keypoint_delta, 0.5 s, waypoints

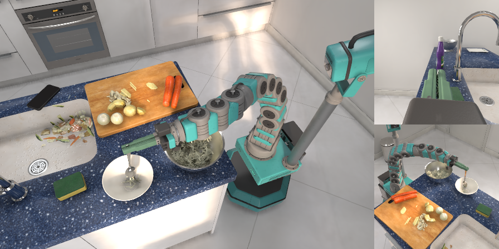R -177 613 385, -92 0 -39, -39 8 92, 1. Camera 1695, 0 79 61, 100 0 0

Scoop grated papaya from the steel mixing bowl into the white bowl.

R561511395492518517499492501
